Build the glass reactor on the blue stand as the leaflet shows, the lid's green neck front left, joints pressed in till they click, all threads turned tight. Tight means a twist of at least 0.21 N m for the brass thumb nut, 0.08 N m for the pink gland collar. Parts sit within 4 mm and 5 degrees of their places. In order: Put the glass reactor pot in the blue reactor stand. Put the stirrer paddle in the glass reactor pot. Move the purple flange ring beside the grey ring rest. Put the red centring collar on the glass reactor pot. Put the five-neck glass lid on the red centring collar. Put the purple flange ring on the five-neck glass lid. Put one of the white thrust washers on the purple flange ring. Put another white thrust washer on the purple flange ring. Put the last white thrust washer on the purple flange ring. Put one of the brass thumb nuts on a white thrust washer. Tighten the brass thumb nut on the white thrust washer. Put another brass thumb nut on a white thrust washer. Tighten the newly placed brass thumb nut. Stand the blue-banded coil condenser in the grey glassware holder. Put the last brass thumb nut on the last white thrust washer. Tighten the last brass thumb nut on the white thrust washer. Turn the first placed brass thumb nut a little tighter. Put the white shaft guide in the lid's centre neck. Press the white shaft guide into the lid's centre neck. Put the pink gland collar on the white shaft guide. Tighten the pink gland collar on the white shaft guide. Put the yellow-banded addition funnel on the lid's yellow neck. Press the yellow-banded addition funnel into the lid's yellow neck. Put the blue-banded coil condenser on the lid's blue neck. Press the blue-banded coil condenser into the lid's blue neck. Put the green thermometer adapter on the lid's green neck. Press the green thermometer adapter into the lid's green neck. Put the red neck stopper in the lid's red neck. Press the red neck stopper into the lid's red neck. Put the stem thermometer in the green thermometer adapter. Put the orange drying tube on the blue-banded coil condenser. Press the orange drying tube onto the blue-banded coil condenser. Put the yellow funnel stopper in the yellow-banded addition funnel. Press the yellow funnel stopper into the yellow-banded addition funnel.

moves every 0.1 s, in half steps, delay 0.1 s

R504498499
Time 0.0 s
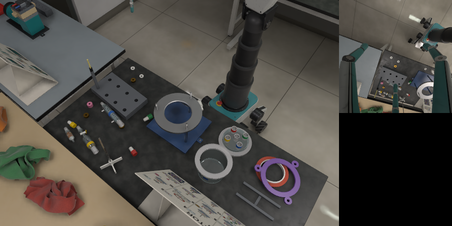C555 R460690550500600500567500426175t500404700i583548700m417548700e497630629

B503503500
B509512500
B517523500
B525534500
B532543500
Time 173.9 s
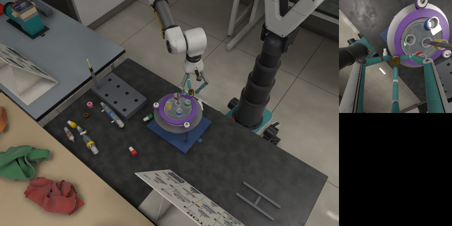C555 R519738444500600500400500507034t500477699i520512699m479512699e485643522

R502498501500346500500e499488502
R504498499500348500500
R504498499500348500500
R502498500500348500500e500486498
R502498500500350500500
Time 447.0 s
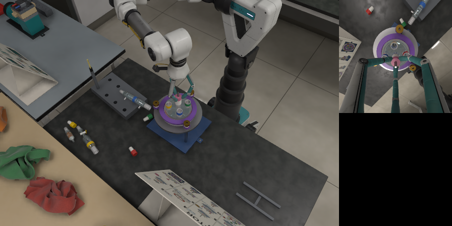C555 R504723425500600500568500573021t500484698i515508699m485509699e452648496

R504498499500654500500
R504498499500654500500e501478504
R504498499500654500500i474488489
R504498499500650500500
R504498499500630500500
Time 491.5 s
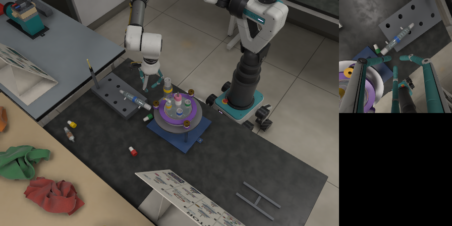C555 R466748456485598512542495591029t500479700i518511700m482511700e477660535

R452564499495542512500
R473548500496524507500
R486538503
R495524503
hold
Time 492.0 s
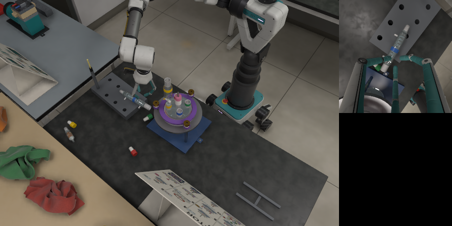C555 R459759457483598513559500581029t500479700i518511700m482511700e476665534

R502502500
hold
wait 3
Rt500492500i497498500m503498500
hold
Rt500491500
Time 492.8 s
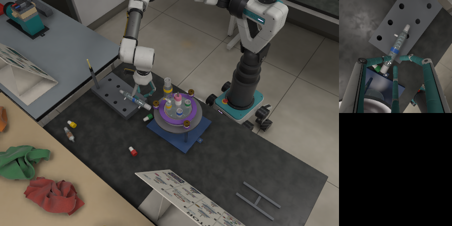C555 R459760456483598512559500581030t500475700i517510700m483510700e476665534

Rt500491500
Rt500491500
Rt500491500
Rt500493500
hold
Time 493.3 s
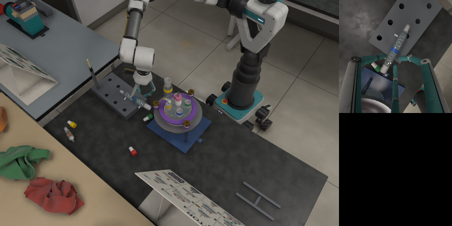C555 R459760456483598512559500581037t500461700i515509700m485509700e476665534

hold
hold
R499510502e499506496
R495524505500498498500e496514501
R494540508e494522501
R494546510
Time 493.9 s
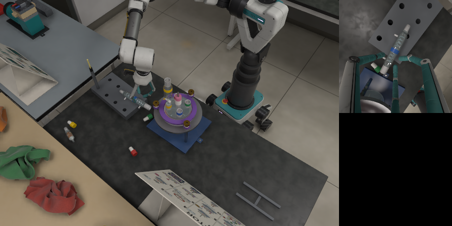C555 R458762457483598512558500581039t500458700i515509700m485509700e475666534

R496542507
R497532505
R499520502
hold
hold
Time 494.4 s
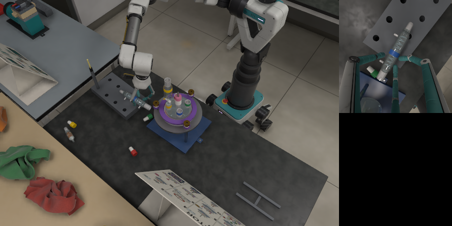C555 R457769458484598512558500581039t500458700i515509700m485509700e475669534

hold
hold
Rt500509501
hold
Rt500509500
Rt500510499
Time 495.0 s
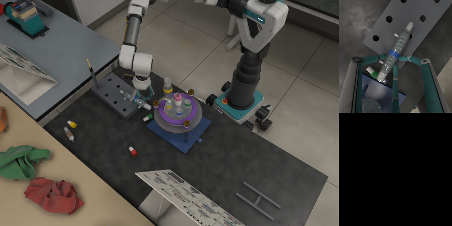C555 R457769458484598512558500581034t500466701i515509700m485509700e475669534

Rt500511499
Rt500510499
Rt500511499m500497500
Rt500511498i499496499m500494499
Ri499493498m501492498
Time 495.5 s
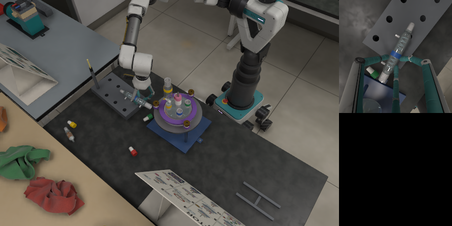C555 R457769458484598512558500581032t500472701i515512700m484512700e475669534

Ri499490498m501489497
Ri499488497m502488497
hold
hold
hold
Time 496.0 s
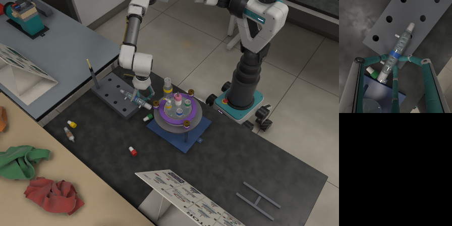C555 R457769458484598512558500581031t500470701i515508699m484508699e475669534

R504488499
R506476499498498500500
R509456494499492502500
R512438491499486504500
R517420486499478506500
R520412483500472508500
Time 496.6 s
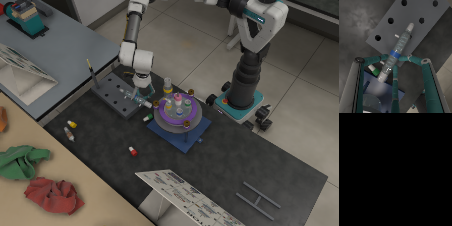C555 R457763457482598511554501584031t500469701i515508699m484508699e475665535

R518420483500472508500
R515438486499478506500
R511464493501486504500
hold
hold
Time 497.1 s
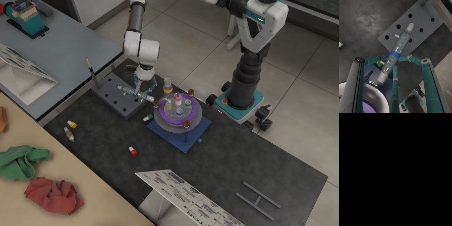C555 R460751454477597507541503591031t500469701i515508699m484508699e477660536

hold
hold
R505484497499496502500
R509470494499488504500
R515442486500476508500e511468503
R523414478501462512500e518454500
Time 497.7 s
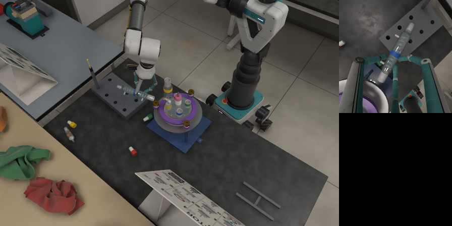C555 R460748453475597506537504593031t500469701i515508699m484508699e477658536

R532382470504448517500e527438500
R538362464507438521500e531434499
R541346459509432527500e536428497
R543338458511430528500e542424496
R543338458516428531500
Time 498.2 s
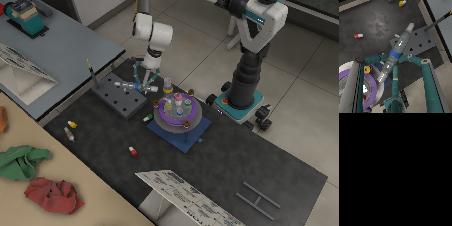C555 R465724446462593497500503600031t500469701i515508699m484508699e484644536

R545344458521424534500
R549358457528418538500
R554376460535410543500
R556402461544404547500
R557422465551402549500e544454487
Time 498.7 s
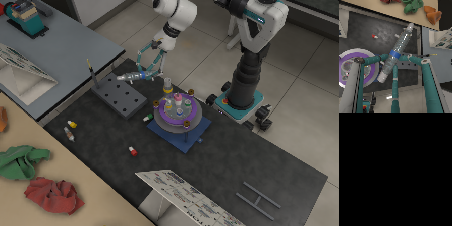C555 R473696437445582486449480584031t500469701i515508699m484508699e494631534

R558444467558404550500e544458485
R556458470562406551500e541462484
R559470471565410554500
R557476472567414556500
R559482471572418558500
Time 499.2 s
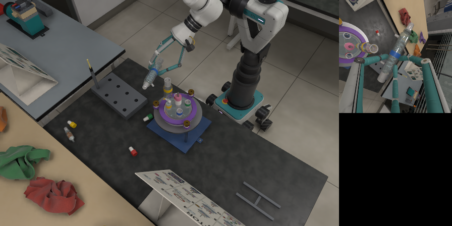C555 R482685430431568476428435523031t500469701i516508699m485508699e503623530

R559486471575422560500
R561492473575426564500
R564496474576430566500e563468462
R566504475578434567500e573468455
R566512474579440569500
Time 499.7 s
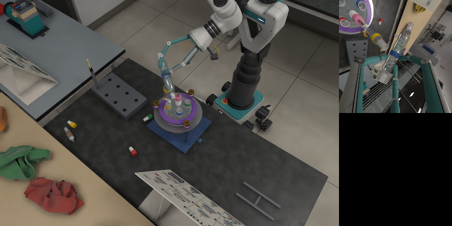C555 R493682424420551467467418454031t500469701i516507699m485508699e514616522

R561524473581446571500
R554536470581450569500e561502431
R544552469580456567500e543520423
R533566467579460561500
R527576467574466556500
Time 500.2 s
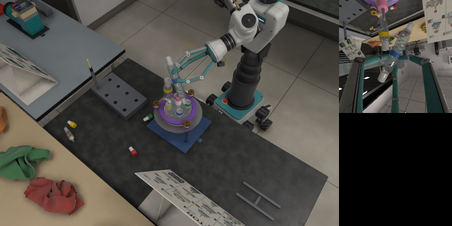C555 R503688418414532460523454414031t500469701i516507699m485508698e527616509

R525574469566472552500
R521564478551480539500e536532436
R515550486533488525500e513532452
R509530494e489530472
R506516499e478524485
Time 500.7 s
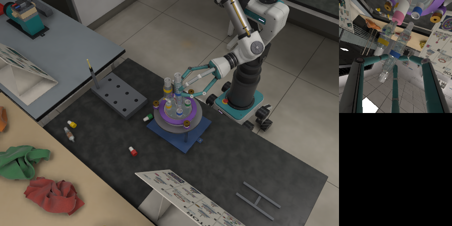C555 R506700413413523456544497410031t500469701i516507699m485508698e533622497

R504506499502498501500
hold
hold
hold
R504496501
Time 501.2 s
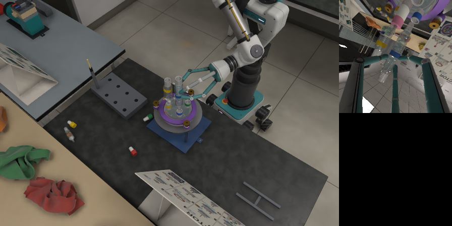C555 R506702412413523456545500411031t500469701i516507698m485508699e531623497

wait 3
R504500499498500500500
R505504497497500503500
R507504496
hold
hold
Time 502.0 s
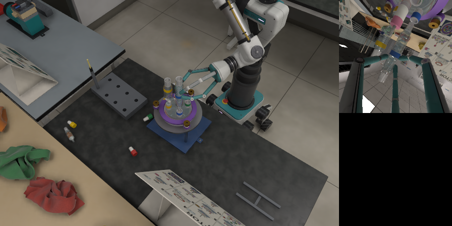C555 R507702412413521455545499411031t500469701i516507698m485508699e532624495

hold
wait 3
R504504501
R504508501
R504514501
R502518501
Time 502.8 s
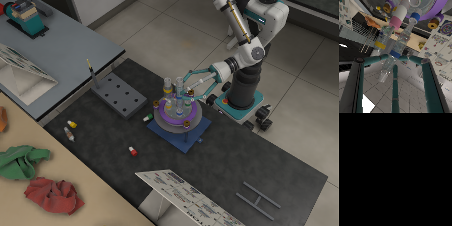C555 R507703412413521455545499411031t500469701i516507698m485508699e532625494

R502524501
R502526500
R504526499
R504520499
R504512501
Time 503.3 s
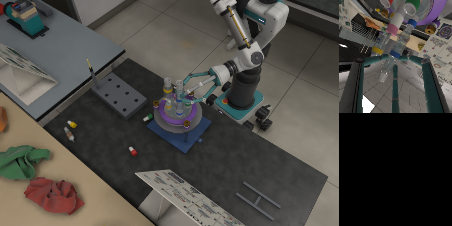C555 R507708412413521455545499411031t500469701i516507698m485508699e532628492

hold
hold
R502500500
hold
hold
hold
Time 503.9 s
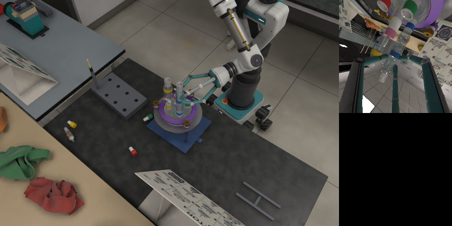C555 R507710412413521455545499411031t500469701i516507698m485508699e532628491

hold
Rt500491500i507504500m493504500
hold
Rt500491500i507504500m493504500
Rt500492499i502502500m498502500
Rt500498499i498500501m501500501
Rt500502499i497500501m502499501
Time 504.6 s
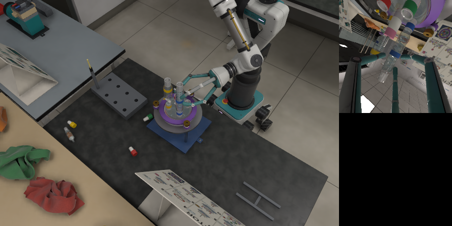C555 R507710412413521455545499411049t500457701i523511698m478512698e532628491

Rt500505500m502499501
Rt500504499i498500500
Rm501500500
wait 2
R512492505t500505500i501501500m499501500
R521488511t500511500
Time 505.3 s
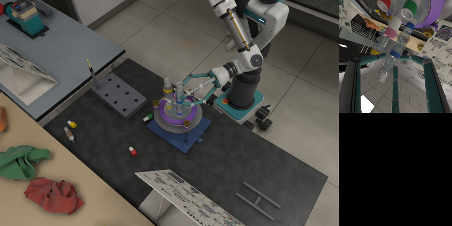C555 R507710412413521455545499411042t500462699i519511699m480511699e533628491

R531480519t500511500
R536474522t500501500i498499500m502499500
R531460517t500505498i487492496m514491496
R521446511500500498500t500514496i479487492m521487492
R512428505497502495500t500519494i477486490m523486490
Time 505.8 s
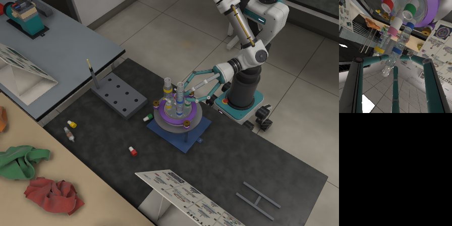C555 R512705415413521455546499411025t500473698i513508697m488507698e535624494

R505418503491504490500t500499502i512507504m488507504
R500424502478508477500
R498436500464514462500
R495452497447522445500t500498501m494504501
R493462496436532431500
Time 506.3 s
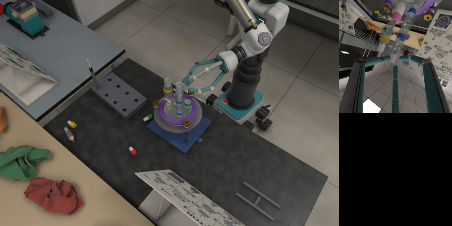C555 R513692416414528456540481410033t500476699i520511699m481511700e528619504

R493472496427540423500
R491478496425548420500
R489484497427554419500
R489486497428560419500
R489488497431566422500
